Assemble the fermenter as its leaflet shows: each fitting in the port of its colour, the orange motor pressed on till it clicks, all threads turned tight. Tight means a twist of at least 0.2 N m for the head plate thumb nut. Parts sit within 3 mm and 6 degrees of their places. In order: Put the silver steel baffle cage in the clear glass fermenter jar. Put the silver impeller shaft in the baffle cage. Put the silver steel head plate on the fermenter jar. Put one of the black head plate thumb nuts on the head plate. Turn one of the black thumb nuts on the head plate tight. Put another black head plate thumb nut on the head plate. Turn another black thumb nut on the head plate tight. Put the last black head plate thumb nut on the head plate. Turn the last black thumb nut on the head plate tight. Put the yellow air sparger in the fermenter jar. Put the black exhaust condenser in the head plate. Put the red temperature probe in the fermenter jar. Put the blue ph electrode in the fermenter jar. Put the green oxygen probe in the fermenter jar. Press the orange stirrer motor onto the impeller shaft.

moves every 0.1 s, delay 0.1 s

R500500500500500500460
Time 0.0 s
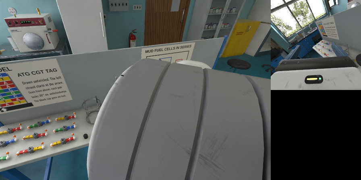C537 R484571343401510513516537592110e509520260 E469537

R499501501501500499460
R497502502502499498460
R494504504504497496460
R492506506507495494460
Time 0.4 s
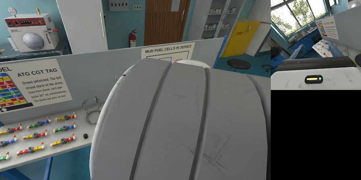C537 R483572343401512511515534593080e510520261 E469537

R488509508510493491460
R485511510513491489460
R482513512515489488463
R481515515518487487500
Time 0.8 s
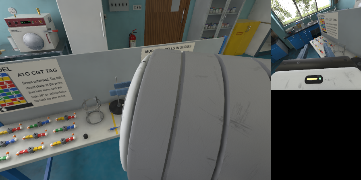C537 R477576347403525502506515599044e513520266 E469537

R479517516521485486500
R477518517523482485500
R475519518525479485500
R474520520527477485500
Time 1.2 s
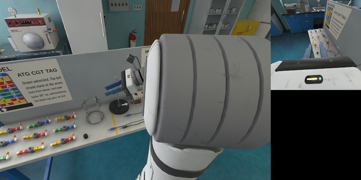C537 R467584355412546489479484597025e515519276 E469537

R474521522528475486500
R473521522530472487500
R473521523530470487500
R472521524531468488500
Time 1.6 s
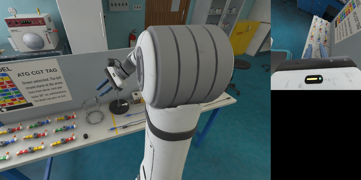C537 R456593364430569481439456566025e513520289 E469537

R473521524531467489500
R473521525530465490500
R473520525529465491500
R473519525528464492500
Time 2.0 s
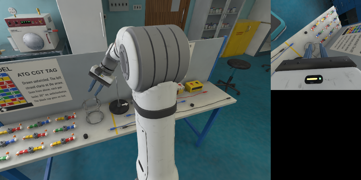C537 R445602374450585484413451506025e506523301 E469537

R475518523527465493500
R476517523526466493500
R477516522524467494500
R478514521522469494500
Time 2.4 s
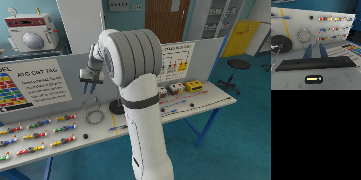C537 R434610384465593496422468447025e497526308 E469537

R480512518520472495500
R482511516517474495500
R485509514515478496500
R488508512512482497500
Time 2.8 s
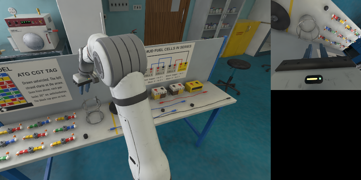C537 R426615391471595507447490415025e492529312 E469537

R491505508509487498500
R494503506506491498500
R497502503503496499500
hold
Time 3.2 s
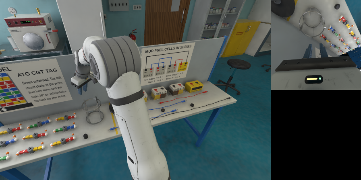C537 R424616394472595512460500408025e490530314 E469537

R500500500501500500500
hold
R500500500500500500490
R499503503
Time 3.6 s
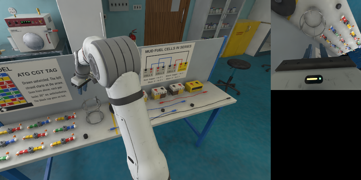C537 R423616394472595513460500408025e489530314 E469537

R496509507500499500500
R495515508500498499500
R496519506
R498521503
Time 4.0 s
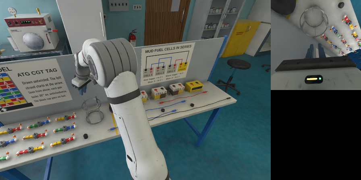C537 R422622397473595512462501407015e487533317 E469537

R499522501
R500522501
R501522500
R501520500
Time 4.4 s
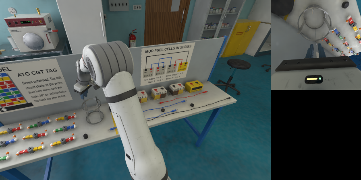C537 R422631397472595512462501407015e485535320 E469537

R500517500
R500513500
R500508500
R500504500
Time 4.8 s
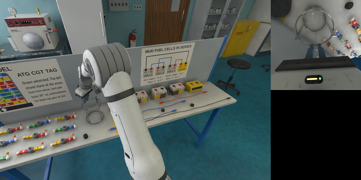C537 R422637397472595512462500407015e484537322 E469537

R500502500
R500501500
hold
hold
R500500499500500500496
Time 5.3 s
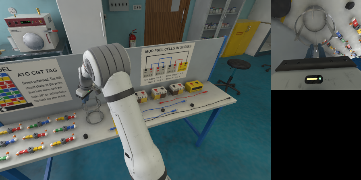C537 R422638398472595512462501407015e484537322 E469537

R499500498500500500484
hold
hold
hold
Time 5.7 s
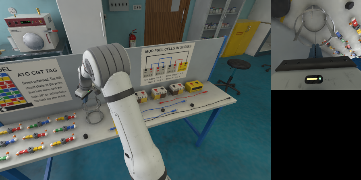C537 R421638397472595512462500407001e483537322 E469537

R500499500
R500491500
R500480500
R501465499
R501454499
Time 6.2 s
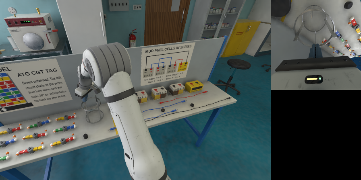C537 R421633397472595512462501407001e485535320 E469537

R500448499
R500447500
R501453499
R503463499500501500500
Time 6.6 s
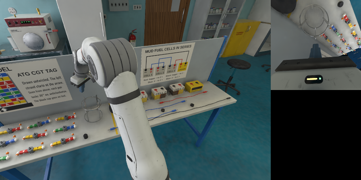C537 R421611397472595512462501408000e489531315 E469537

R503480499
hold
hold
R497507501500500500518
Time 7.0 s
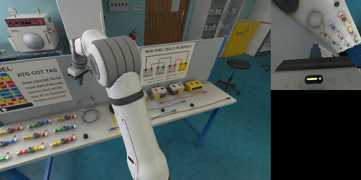C537 R422604397473595512461501408000e490530313 E469537

R493515502
R488528505
R485536506499499499500
R486537505
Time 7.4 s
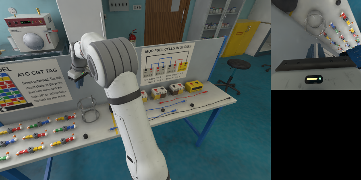C537 R419612398473595512461501408018e485534318 E469537

R488534505
R492530503
R495527502
R497525501
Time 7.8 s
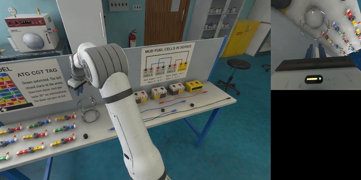C537 R414626400473596511462500408018e481538322 E469537

R499524500
R500521500
R500516500
R500510500
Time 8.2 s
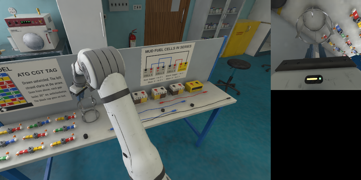C537 R414636400473596511462500407018e479540325 E469537

R500505500
R500503500
hold
hold
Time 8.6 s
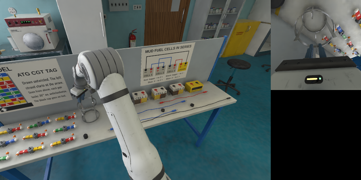C537 R414638400473596511462500408018e479541325 E469537

hold
R500500500500500500494
R499500499501499501482
hold
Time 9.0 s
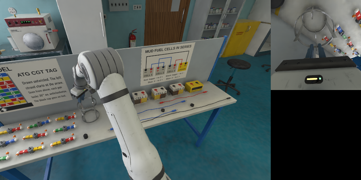C537 R414639400473595512462501407006e479541325 E469537

hold
hold
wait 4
R500498500
R500491500
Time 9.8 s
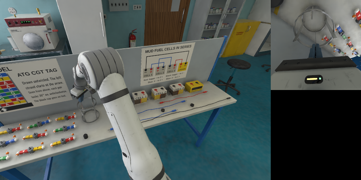C537 R413639400472595512463501407001e479540325 E469537

R500481500
R501466500
R501455499
R500449499
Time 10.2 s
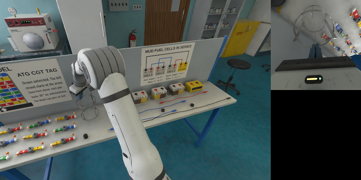C537 R414629400472595512463501407001e481537322 E469537

R500448499
R501453500
R503460499499501500500
R511471495499505500500
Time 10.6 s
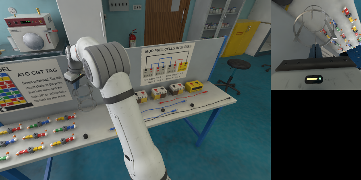C537 R414609400472595512462501407001e484534318 E469537

R522481491500509500500
R535490486500515500500
R545495483500519500500
R549498480500521500500
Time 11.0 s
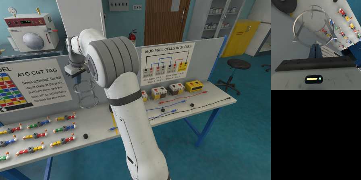C537 R424602396474595516448500415001e493527308 E469537

R550497479500521499500
R550497480499521499500
R548498481499520499500
R542498483500518500500
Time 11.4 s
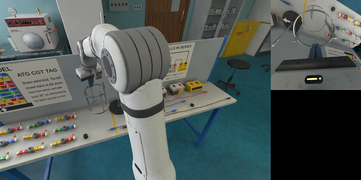C537 R445601387480595523424500435001e504521294 E469537

R534498485500515500500
R526499490499511499500
R518499493499508499500
R511500496499505499500
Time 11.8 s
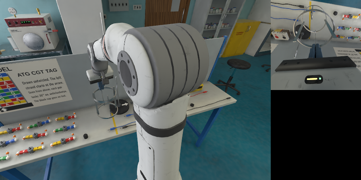C537 R458600382485595527413500451001e510520286 E469537

R507499497500503500500
R504499498
R502499499
R501499499499500499500
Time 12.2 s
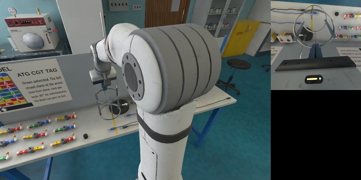C537 R461600381486595527411500454001e511520285 E469537

R500500500
hold
hold
hold
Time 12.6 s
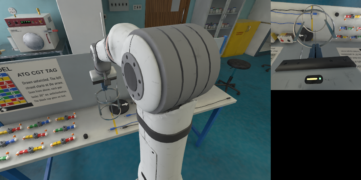C537 R461601381487595527411501454001e510520285 E469537

B500500504
B500500511
B500500521
R500499499 B500500533
R499499499 B500500544
B500501554
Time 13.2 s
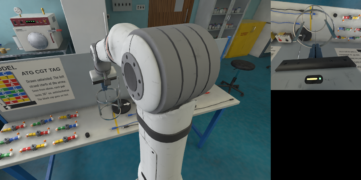C537 R461600381487595527411501454001e510520285 E469537

B501501565
R499500500 B500501575
B501502584
R499499499 B501502591
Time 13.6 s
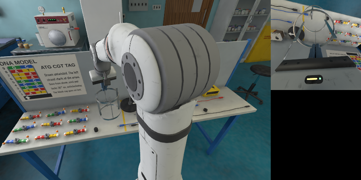C537 R461600381487595527411501454001e510520285 E469537

B501503598
B500504605
B501506610
R498500500 B501506615
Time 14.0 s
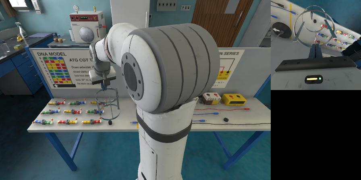C537 R460600381487595527411501454001e509520285 E469537

B501506618
B502509617
B502509617
B500508619
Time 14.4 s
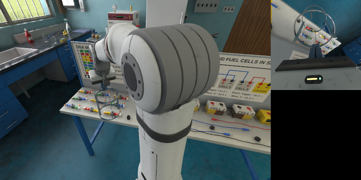C537 R461601380487596527411501454001e511520285 E469537

B502512616
R497501500500499500500 B503513611
B499510603
B500513598
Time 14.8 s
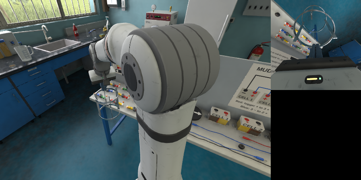C537 R461601380487596526411501454001e511520284 E469537

B503517582
B499513573
R509496498500501501500 B500515572
B502519556
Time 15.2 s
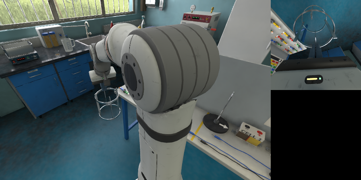C537 R460600381486595527411500454001e507520285 E469537

R495503502 B498516550
R507497500 B497516548
B497519541
B496518537
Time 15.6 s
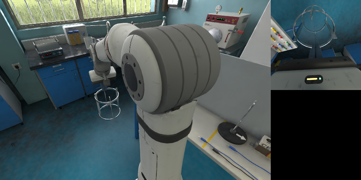C537 R461600381487595527411501454001e510520285 E469537

B496519531
B497520521
hold
hold
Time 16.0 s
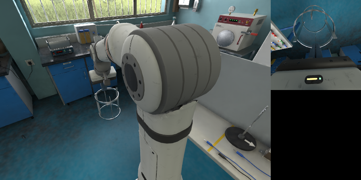C537 R461600381487595527411501454001e511520285 E469537

R502499500
hold
hold
hold
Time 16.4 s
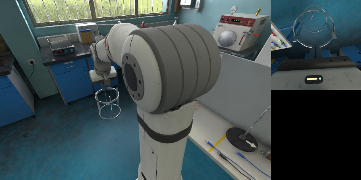C537 R461600381487595527411501454001e510520285 E469537

B500500500
B501500500
B503500500
B507500500
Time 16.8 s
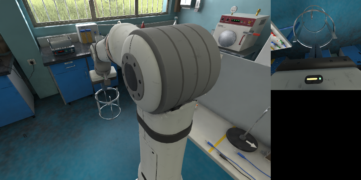C537 R461601381487595527411501454001e510520285 E469537

B511500500
B514500500
B518500499
B523500499
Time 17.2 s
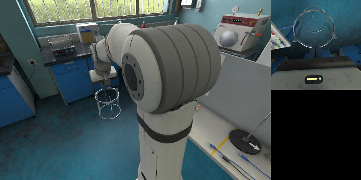C537 R461601381487595527411501454001e510520286 E469537

B527500498
B530500497
B533499497
B537499497
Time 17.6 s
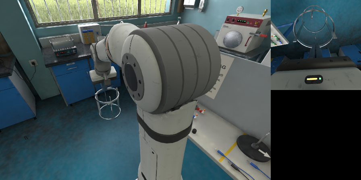C537 R461600381487595527411501454001e509520286 E469537

B540499497
B542499498
B545499498
B548499499
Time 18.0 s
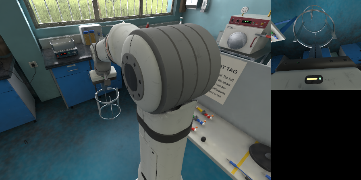C537 R461600381487595527411501454001e509520287 E469537

B550499499
B552499500
B554499500
B556499501
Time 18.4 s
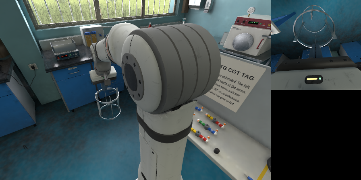C537 R461600381487595527411501454001e509520287 E469537

B557499502
B558499502
B559499503
B559499504
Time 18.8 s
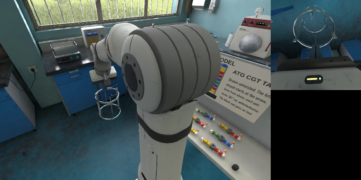C537 R461600381487595527411501454001e509520288 E469537

B560499504
B560500505
B560500505
B559500506
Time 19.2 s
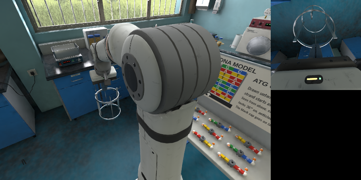C537 R461601381487595527411501454001e509520287 E469537

B558500506
B558501506
B557501505
B555501504
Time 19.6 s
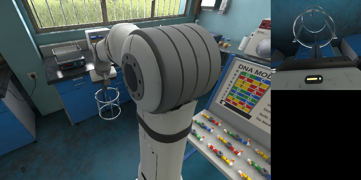C537 R461600381487595527411500454001e509520287 E469537

B553501503
B551501503
B549502502
B547502501
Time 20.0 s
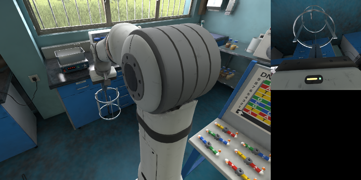C537 R461601381487595527411500454001e509520287 E469537

B544502498
B541502497
B538502496
B535502496
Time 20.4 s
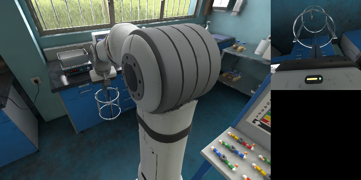C537 R461601381487595527411501454001e510520286 E469537

B532502495
B529502495
B525502495
B521502495
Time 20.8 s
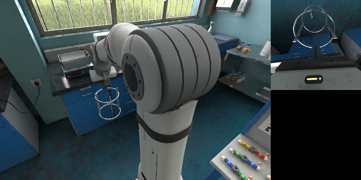C537 R461601381487595527411501454001e510520286 E469537

B517502495
B514502495
B510502495
B506501495
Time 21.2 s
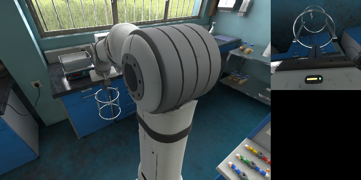C537 R461600381487595527411501454001e510520285 E469537

B503501494
B503501490
B507501484
B511501476
